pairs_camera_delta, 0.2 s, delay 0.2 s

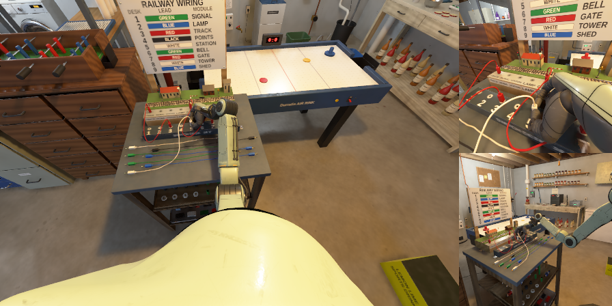R -191 -148 866, -60 56 57, -24 -81 54, 0, tips 21 43 128, 25 68 132, 8 54 76, -13 51 68. Base. Camera 668, 0 -58 -81

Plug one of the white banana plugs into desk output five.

position x=+0 y=+4 z=+5 rotation rx=-0.3 ry=+0.1 rz=+0.0 grip=+12 thumb thumb_x=+1 thumb_y=-8 thumb_z=+1 index index_x=-2 index_y=+11 index_z=-1 middle middle_x=+0 middle_y=-2 middle_z=+14 ring ring_x=+0 ring_y=-3 ring_z=+12 | base forward=+0 left=+0 turn_left=+0.0
